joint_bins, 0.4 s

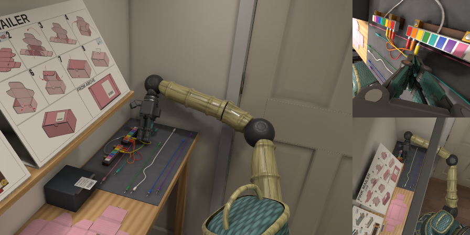R joints 134 40 53 69 -19 -103 -2, 761 -281 35, -34 53 -77, 36 -68 -63, 1. Torso joints 98. Base. Camera -118 454 763, 60 -64 -48, -70 -71 6

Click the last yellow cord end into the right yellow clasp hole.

125 123 128 121 129 127 126 1 128 128 128 128
